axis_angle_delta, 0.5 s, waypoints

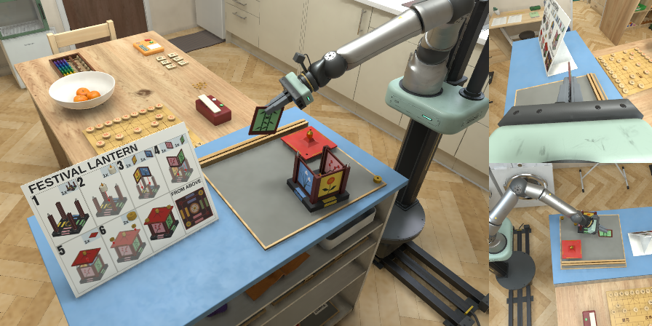R 791 -31 255, 84 -24 -49, -24 -97 5, 2. Base. Camera 1401 706 858, -44 -62 -65, -82 58 1

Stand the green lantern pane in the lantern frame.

position: -8.0 11.0 0.4; rotation: 0.42 0.88 0.24 12.6; gripper: 0.0
base: 0.0 0.0 0.0
